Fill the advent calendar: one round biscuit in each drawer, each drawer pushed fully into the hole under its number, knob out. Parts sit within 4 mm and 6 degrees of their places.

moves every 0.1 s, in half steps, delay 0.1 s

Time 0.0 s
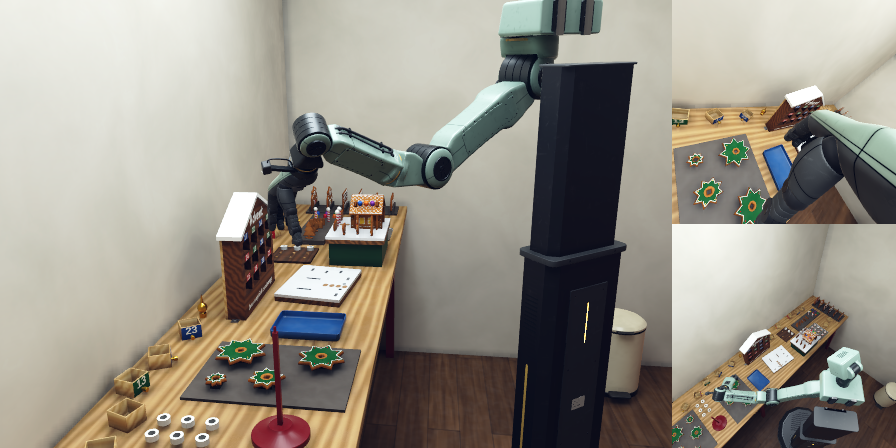C516 R470595570500600500456500590115t519487648i527625649m505626650r484626645e553564593

hold
Rm500498500
Ri497500500m500477498r500488501
Ri495500500m501448482r500451492
Ri493500499m502436455r502430465
Rm502454450r503440438
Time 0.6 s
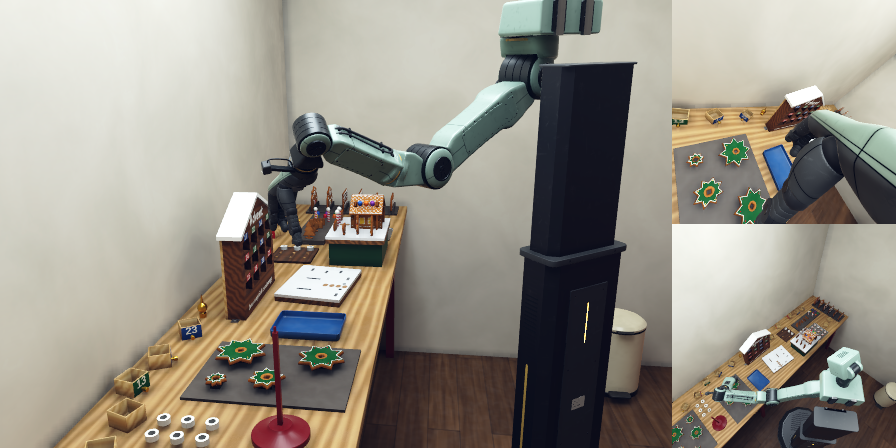C516 R470595570500600500456500590099t519487648i523624649m506585640r483592643e553564593

Rm502480464r504472445
Rm501495486
Rm500498492r500500491
Ri500501500m500500494
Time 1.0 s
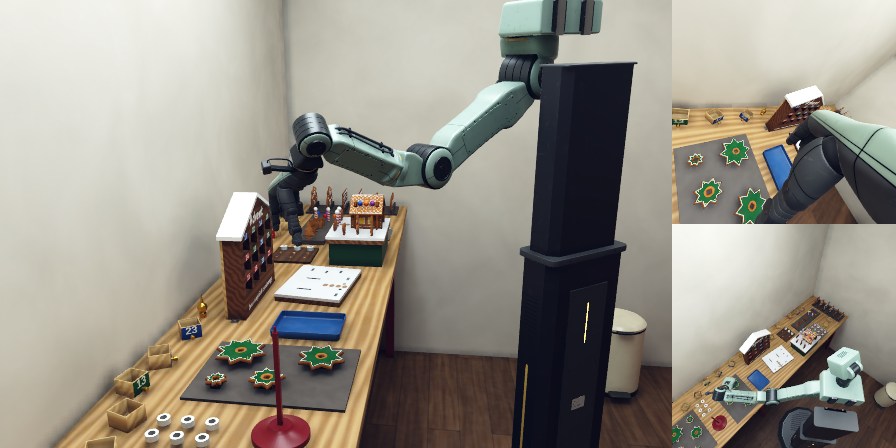C516 R470595570500600500456500590081t520487647i520621650m508553595r487548581e553564593

R501502504t500503501i500497500
R503508513500498500500t500507501i500494500
R508518527500494500500t500510501i500491500
R512530542500492500500t500511500i500490500
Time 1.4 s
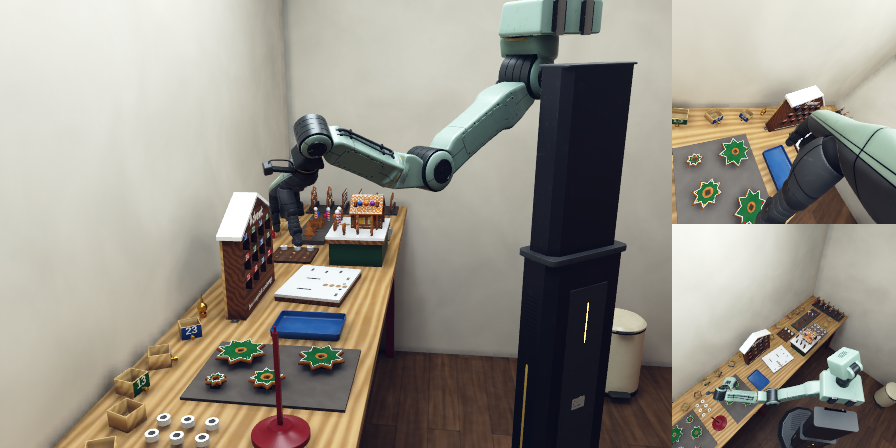C516 R470596572500600500455500589073t520492649i520616650m508553589r487548580e553565594

R516538560500490500500t500510500i500490500
R520546571500488500500t500510500i500489498
R520552577500486500500t500510500i500489492
R520554577500486500500t500510495i501490486
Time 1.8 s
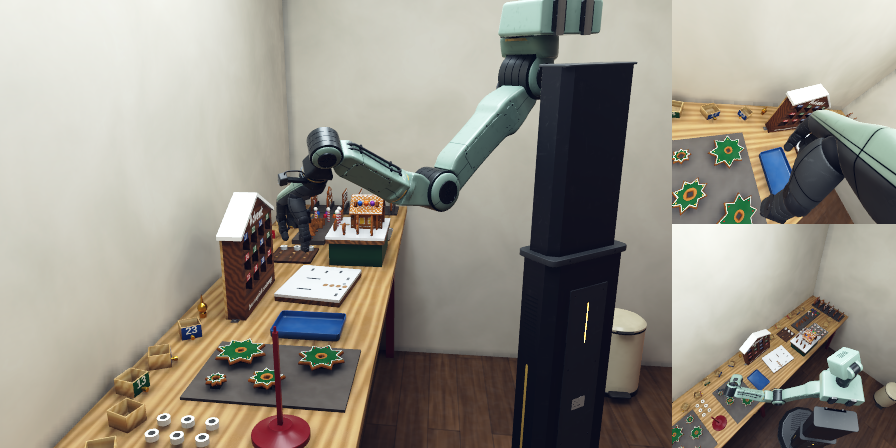C516 R474605586500600500447500585053t520505649i520601649m508553589r487548580e559580603

R520552577500486500500t501511488i502491483
R520550577502486500500t501510484i501497492
R518548568502488499500i501497495
R516540560500490498500t501505491i500497498
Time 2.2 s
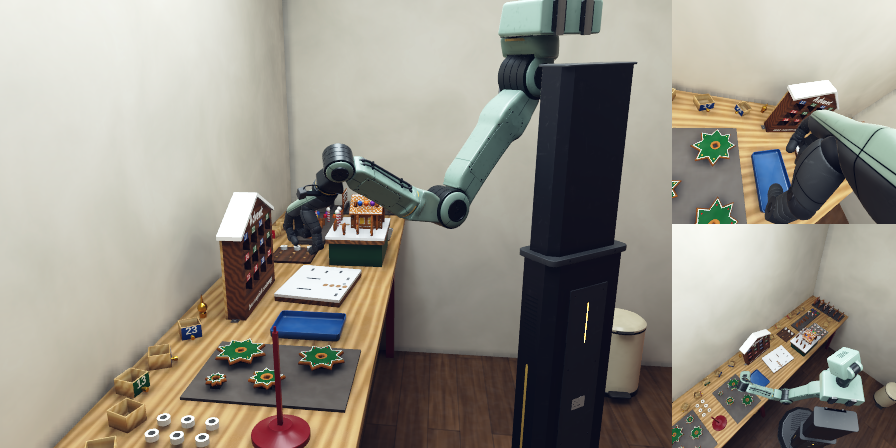C516 R478617603500600500438500578034t521519635i522591633m508553589r487548580e569595616

R512530544500492500500t500501499i500499500
R508520527502494500500t500506499i500496499m500500498r500501498
R503510513t500500498i500499499m500499500r500500499
R501502504500500500500t500501499i500501500
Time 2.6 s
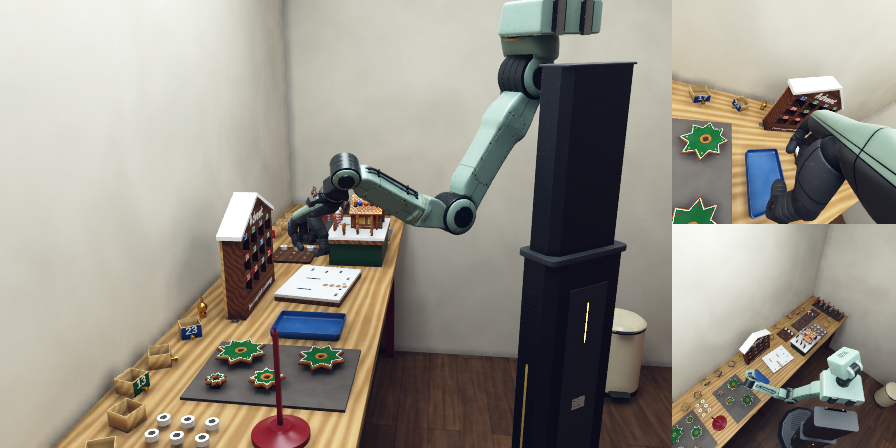C516 R480623611500600500433500575027t521524631i522587631m508553588r487549579e575601623

Rt501506497i501495498m500500499r500500499
Rt500500499i500500499m500500501r500500501
Rt500499500i500498499m500500501r500500501
Rt500498500i499503501 B502500498
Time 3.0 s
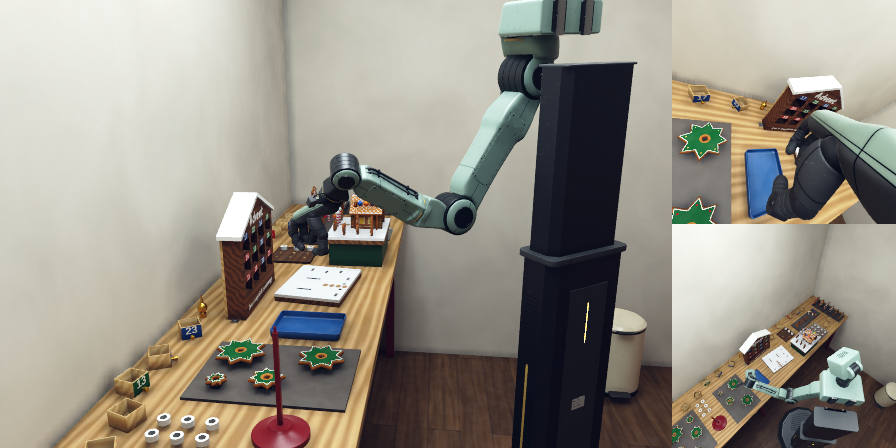C516 R480623612500600500433500575024t522526628i522586630m508552589r487548579e575601624

B508500492
B517500484
B525499477
B532499470
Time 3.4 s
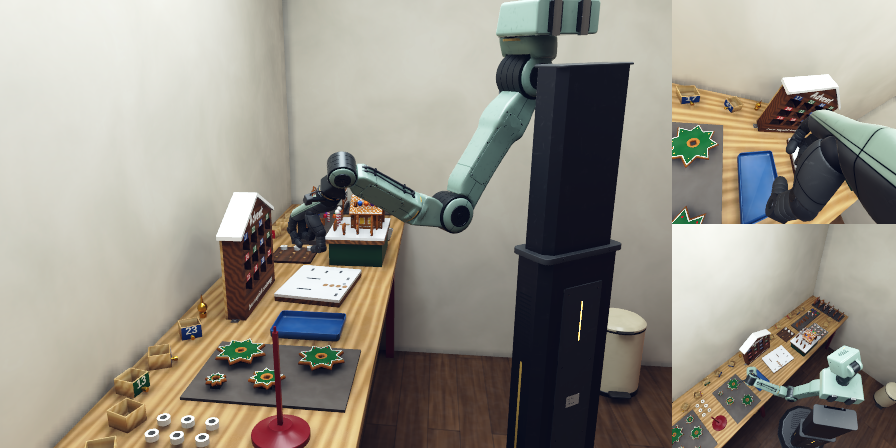C516 R478623620500600501436500577026t522525629i522588631m508552590r487548580e573601629

B539499465
R501500504 B546498459
B551498453
B554498451
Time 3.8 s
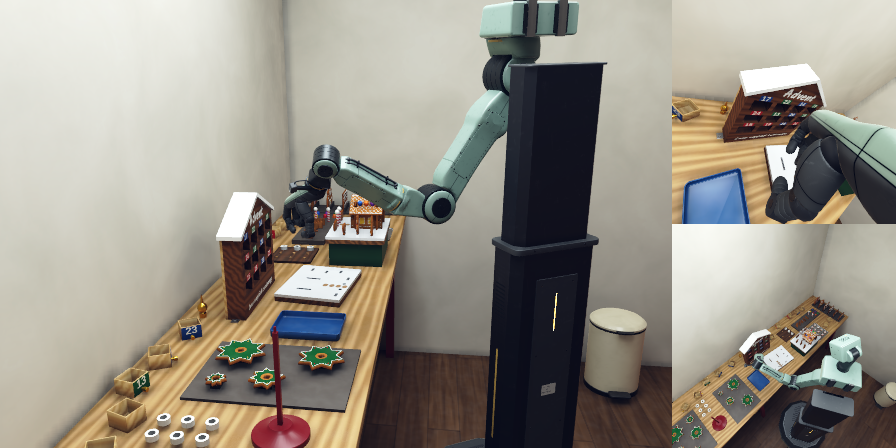C516 R471623657500600500446500584026t522525629i522588631m508552590r487548580e567601651

B557497448
B560497444
R501498502 B561497445
B560497446
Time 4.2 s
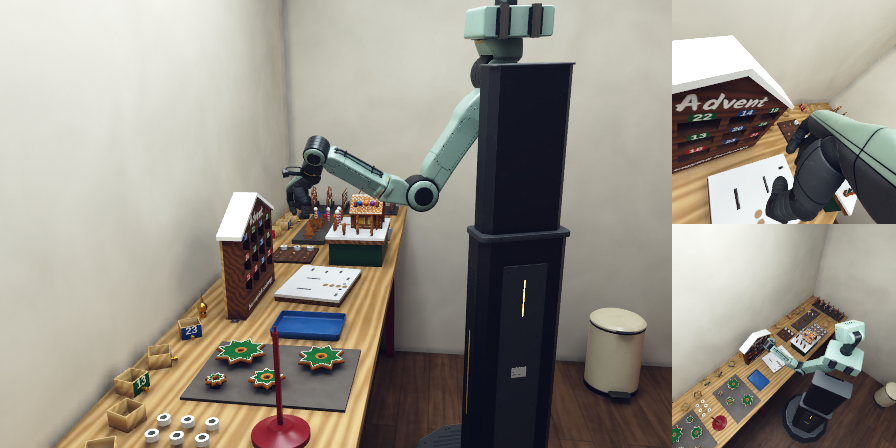C516 R468623708500600500460500592026t522525629i522588631m508552590r487548580e562602686

B558497447
B556497449
B552497452
B548498457
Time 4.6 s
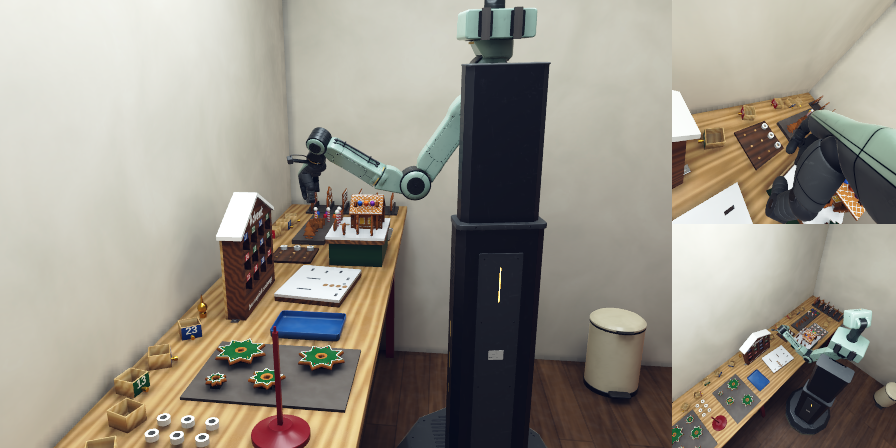C516 R474623760500600500476500597026t522525629i522588631m508552590r487548580e563601722

B542498463
B536498468
R499500494 B529499474
B521499483
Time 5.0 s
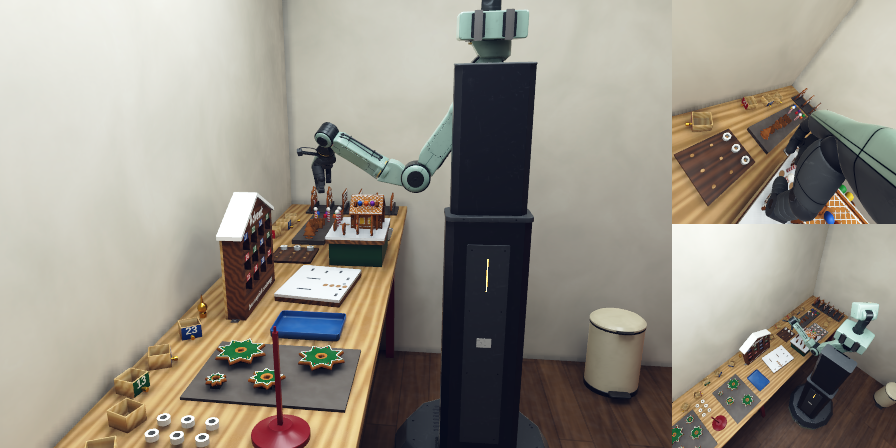C516 R483623794500600499488501599026t522525629i522588631m508552590r487548580e567601748

B513499489
R498498493 B506499495
B508499498
B520499499
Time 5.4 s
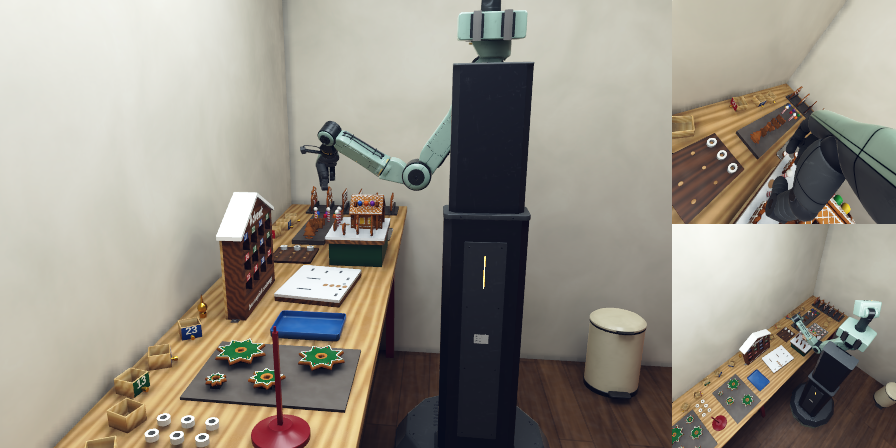C516 R486623802500600500490500600026t522525629i522588631m508552590r487548580e569601756

B534499500
B543500503
B546500504
B542500503
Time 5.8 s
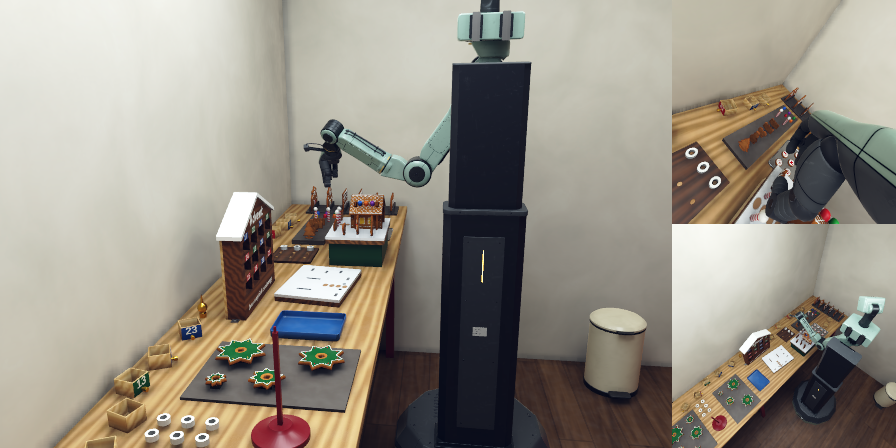C516 R489623818500600500491500600026t522525629i522588631m508552590r487548580e572601769

B532500502
B518500503
hold
hold
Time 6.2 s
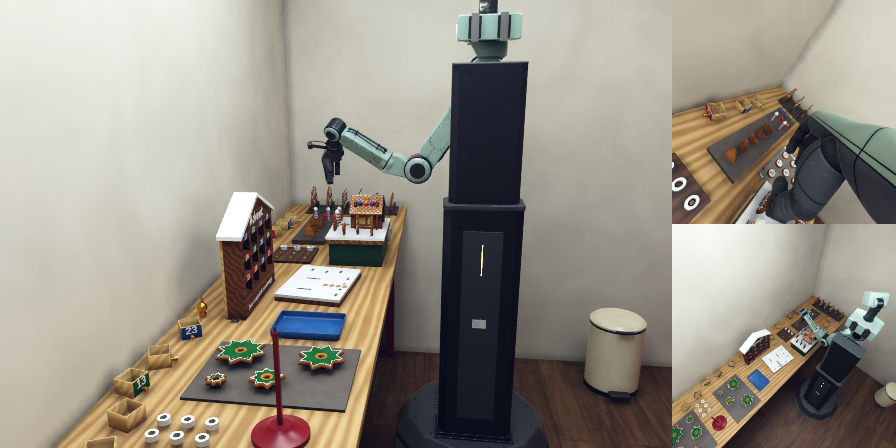C516 R490623830500600499490501599026t522525629i522588631m508552590r487548580e574601783

hold
R502500500
hold
hold
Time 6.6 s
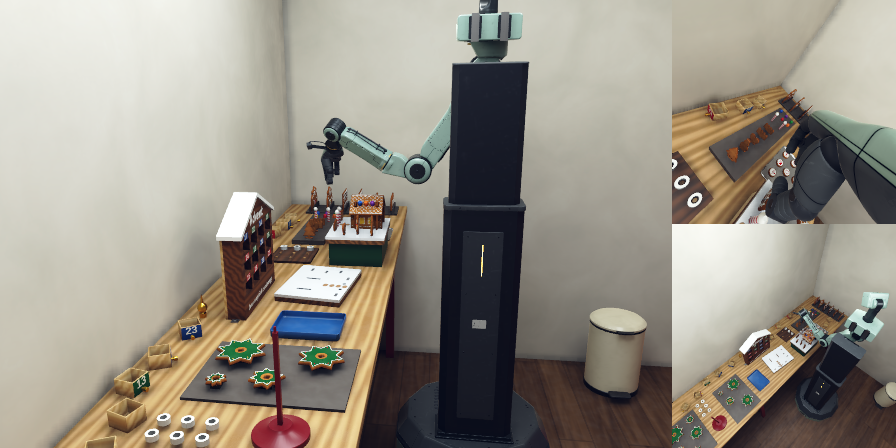C516 R490623828500600500490500600026t522525629i522588631m508552590r487548580e574601783

hold
hold
R496506507500498500500
R493516521500496500500
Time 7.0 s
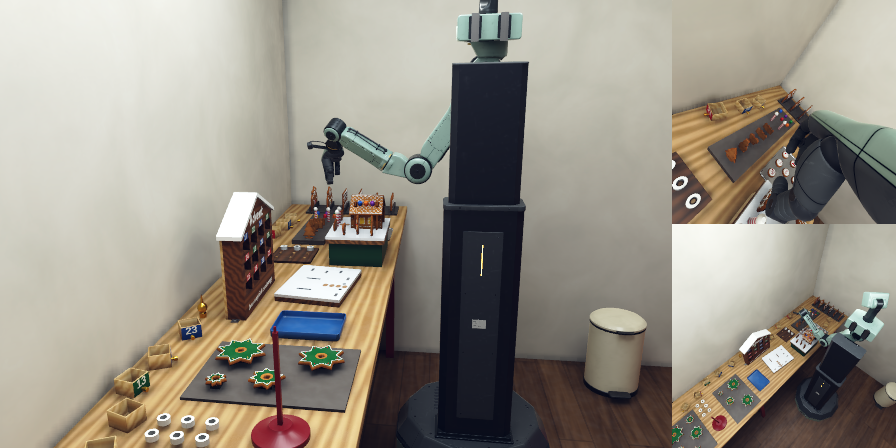C516 R490623829500600500490500600026t522525629i522588631m508552590r487548580e574601783

R494528540500492500500
R499540555500486500500
R518548568500482500500
R540550574500480502500
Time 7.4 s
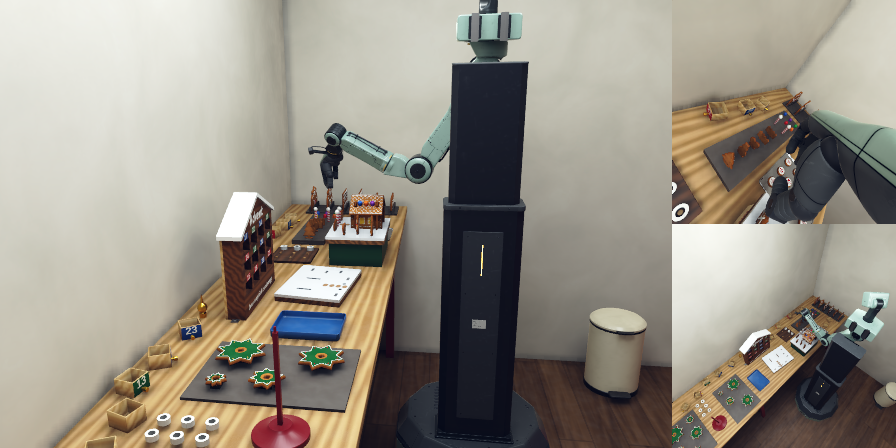C516 R490630839501600500482501598026t522525629i522588631m508552590r487548580e576602786

R558544574501480502500
R571538571501482502500
R578528567501482502500
R581520563502482500500
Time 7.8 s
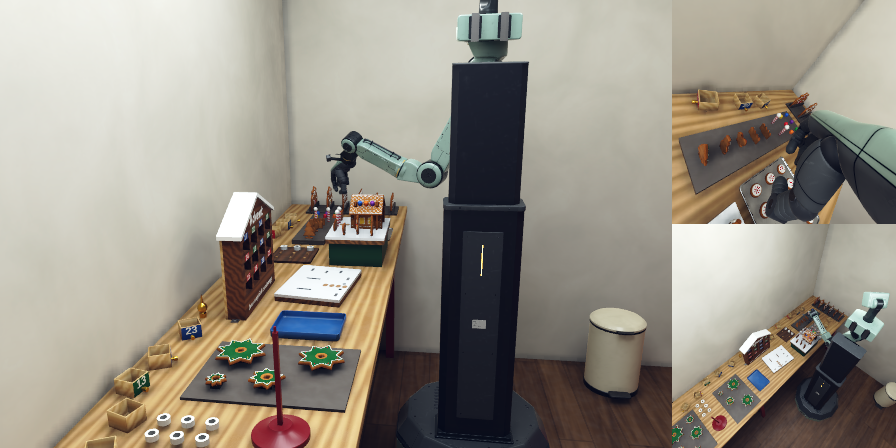C516 R503640855500600499467501595026t522525629i522588631m508552590r487548580e588608791

R584514562500482500500
R587512558500482500500
R586520552502484500500
R586534546500486500500
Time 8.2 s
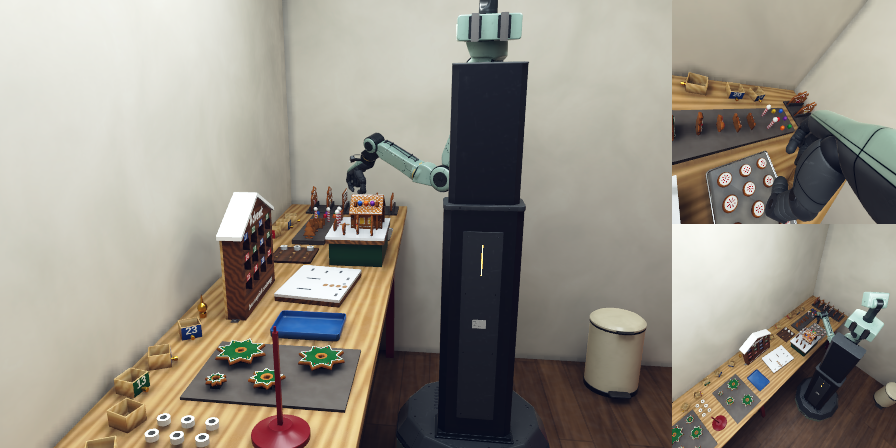C516 R522643868500600500454500589026t522525629i522588631m508552590r487548580e602612792

R580550536500488500500
R571566528502492500500
R565578520502494499500
R561582513500494498500
